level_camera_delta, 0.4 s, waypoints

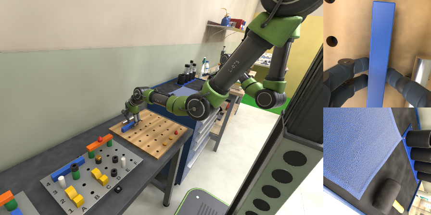R 384 345 1098, -33 67 67, -29 -74 60, 126, tips 0 -75 146, 12 74 147, -12 74 147. L -121 548 785, 0 100 0, -82 0 57, 15, tips 0 16 145, 12 -16 146, -12 -15 147. Base. Camera 1439, 5 47 88, 99 -11 0

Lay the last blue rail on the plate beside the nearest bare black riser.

R500500500t500500500i500500500m500500500 L500494500500499500486t500485494i500511496m500512495 B500500500
